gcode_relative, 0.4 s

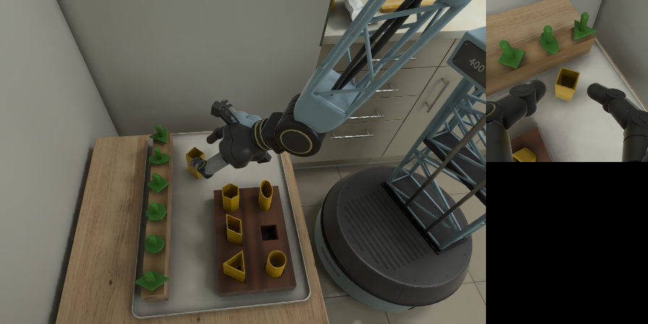R 730 -196 128, 48 -56 -68, -74 -68 3, 51, tips 0 -38 176, 30 125 157, 0 36 178, -30 125 157. Camera 844 246 709, -25 -53 -81, -92 40 2

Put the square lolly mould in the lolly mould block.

G91 G1 X12.0 Y-13.2 Z-0.3 A-0.4 B-0.5 C-11.9 S51.0
